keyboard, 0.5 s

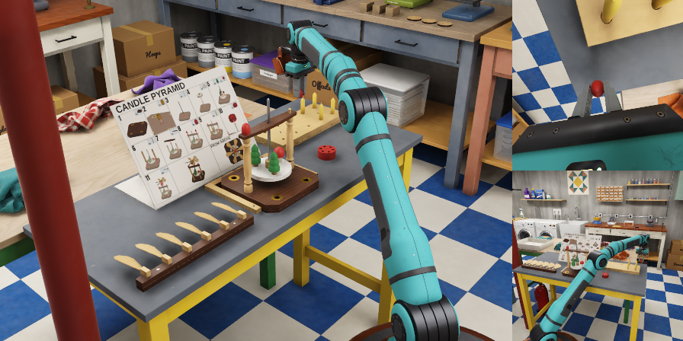R 135 857 2133, -1 100 0, -69 0 -73, 22. Base. Camera 904, -1 48 88, 100 3 0

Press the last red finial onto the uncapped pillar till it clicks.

> a9 r51 s83 x22
